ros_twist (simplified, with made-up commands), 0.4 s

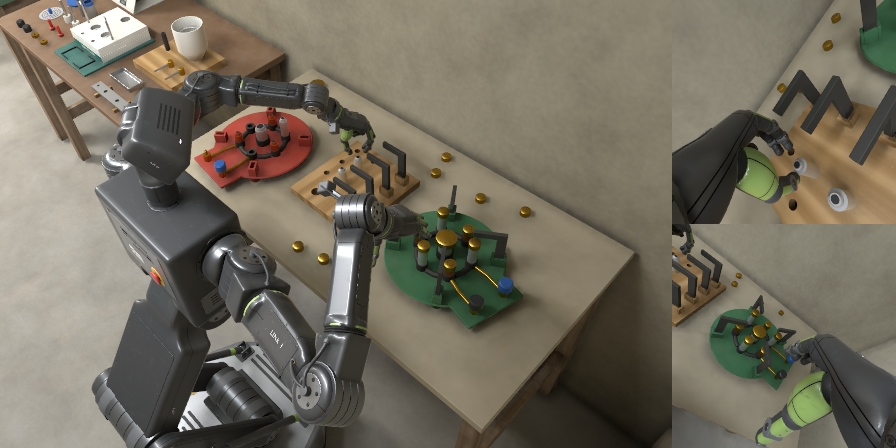R 298 -360 1154, 0 1 -100, 100 -1 0, 96, tips 15 -12 123, 21 106 124, 4 106 125, -13 107 122, -28 104 102. L 619 62 938, 0 0 -100, -89 46 0, 29, tips 15 -24 124, 24 -68 125, 6 -69 125, -10 -40 66, -22 -39 59. Base. Camera -256 -847 2082, 42 50 -76, 72 -69 -6

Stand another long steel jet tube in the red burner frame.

right_twist: {linear: {x: 0.000, y: 0.000, z: 0.000}, angular: {x: 0.00, y: 0.00, z: 0.00}}
right_gripper: {position: 0.096}
right_thumb: {thumb_x: 0.000, thumb_y: 0.000, thumb_z: 0.000}
right_index: {index_x: 0.000, index_y: 0.000, index_z: 0.000}
right_middle: {middle_x: 0.000, middle_y: 0.000, middle_z: 0.000}
right_ring: {ring_x: 0.000, ring_y: 0.000, ring_z: 0.000}
right_little: {little_x: 0.000, little_y: 0.000, little_z: 0.000}
left_twist: {linear: {x: -0.002, y: 0.002, z: 0.001}, angular: {x: 0.00, y: 0.00, z: 0.00}}
left_gripper: {position: 0.029}
left_thumb: {thumb_x: 0.000, thumb_y: 0.000, thumb_z: 0.000}
left_index: {index_x: 0.000, index_y: 0.000, index_z: 0.000}
left_middle: {middle_x: 0.000, middle_y: 0.000, middle_z: 0.000}
left_ring: {ring_x: 0.000, ring_y: 0.000, ring_z: 0.000}
left_little: {little_x: 0.000, little_y: 0.000, little_z: 0.000}
cmd_vel: {linear: {x: 0.000, y: 0.000}, angular: {z: 0.000}}
